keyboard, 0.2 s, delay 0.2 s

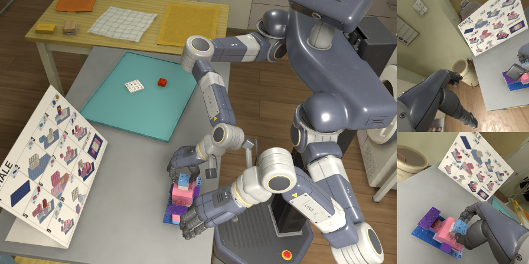R -1 911 627, 0 100 0, -99 0 16, 26, tips 15 25 124, 24 66 125, 7 66 125, -10 42 56, -22 42 51. L 64 753 401, 0 100 0, 99 0 13, 96, tips 15 12 123, 21 -106 124, 4 -106 125, -13 -107 122, -28 -104 102. Base. Camera 1034, 4 74 67, 100 -5 0

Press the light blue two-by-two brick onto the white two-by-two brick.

R> f8 w1 x15
